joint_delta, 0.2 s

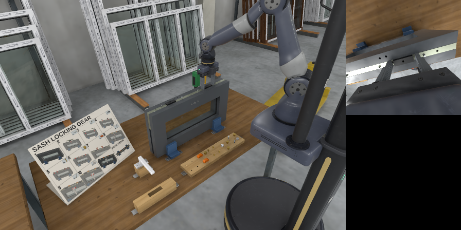R joints -22 31 91 0 58 22, 459 161 1042, -1 -1 -100, 0 -100 1, 63. Torso joints 588. Base. Camera -336 953 1629, 67 -47 -57, -60 -80 -6

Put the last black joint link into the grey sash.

R500500500501500500505 B500500500
